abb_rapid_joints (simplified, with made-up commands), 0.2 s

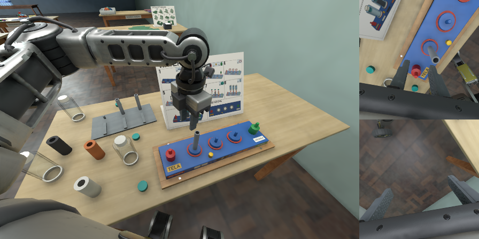R joints 138 90 -119 112 -83 107 -72, 329 -431 228, 1 0 -100, 100 9 1, 110. L joints 97 28 -90 109 -83 91 41, 386 64 177, 0 0 -100, -64 -77 0, 38. Torso joints 350. Base. Head 15 46. Camera 118 20 464, 67 18 -72, 26 -97 0
T_ROB_R: MoveAbsJ [138.0,90.3,-119.4,112.0,-82.9,106.9,-72.1], v10, fine, tool0;
T_ROB_R: g_MoveTo 110.0;
T_ROB_L: MoveAbsJ [97.5,28.4,-90.4,109.0,-83.0,90.5,40.8], v10, fine, tool0;
T_ROB_L: g_MoveTo 38.0;
Set_torso [349.8];
Set_base [0.0,0.0,0.0];
Set_head [14.9,45.8];

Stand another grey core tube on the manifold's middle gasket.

T_ROB_L: MoveAbsJ [97.6,38.0,-89.9,109.0,-82.9,92.3,31.3], v400, fine, tool0;
Set_base [0.0,-0.1,0.0];
Set_head [14.8,45.8];
